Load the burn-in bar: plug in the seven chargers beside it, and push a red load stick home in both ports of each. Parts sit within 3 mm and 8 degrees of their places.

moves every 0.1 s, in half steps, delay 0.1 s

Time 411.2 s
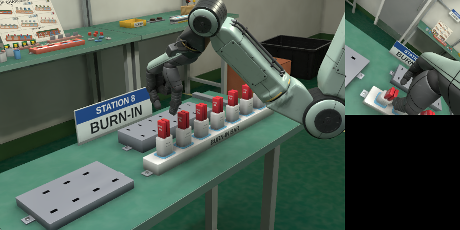C522 R496588494499600500431499572020t520528648i520584650m508552589r486548579e582590471

R543470489
R535480490
R523488493
R514492496
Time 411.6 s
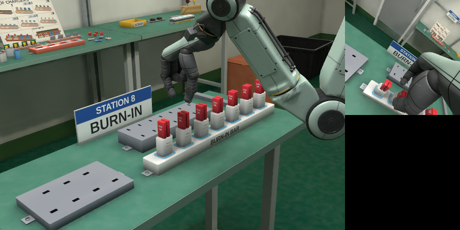C522 R504583492499600500431499572020t520528648i520584650m508552589r486548580e584591470

hold
hold
hold
hold
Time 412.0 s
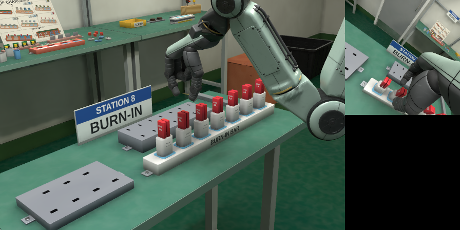C522 R504582492500600500431500572020t520528648i520584650m508552589r486548580e584591470

hold
hold
hold
hold
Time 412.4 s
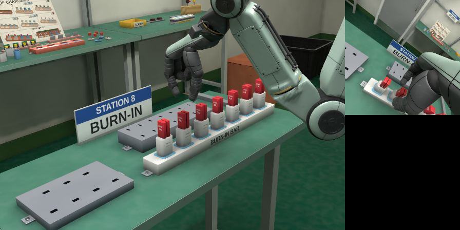C522 R504582492500600500431500572020t520528648i520584650m508552589r486548580e584591470

hold
hold
hold
hold
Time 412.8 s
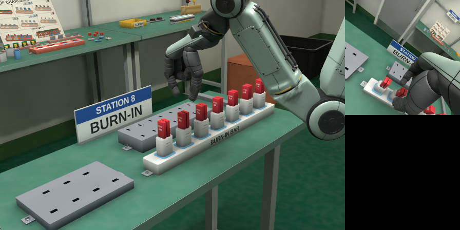C522 R504582492500600500431500572020t520528648i520584650m508552589r486548580e584591470

done
